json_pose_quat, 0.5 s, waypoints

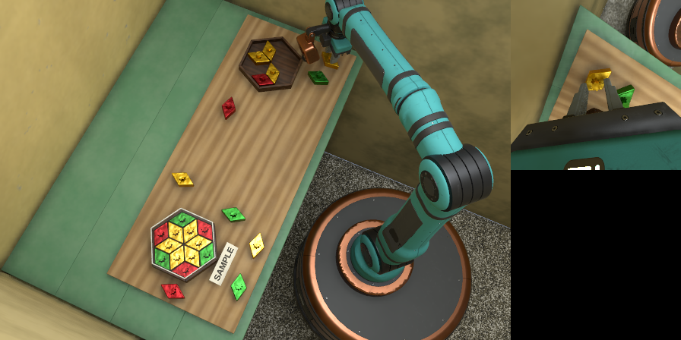R 474 -386 56, 0 0 -100, -72 70 0, 30. Camera 300 489 1403, 14 -31 -94, -89 -46 2
{"arm": {"position": [0.474, -0.386, 0.056], "rotation": [0.002, 0.389, -0.921, -0.002], "gripper": 0.030}}

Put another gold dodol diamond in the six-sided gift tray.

{"arm": {"position": [0.474, -0.386, 0.047], "rotation": [-0.001, 0.389, -0.921, 0.001], "gripper": 0.011}}
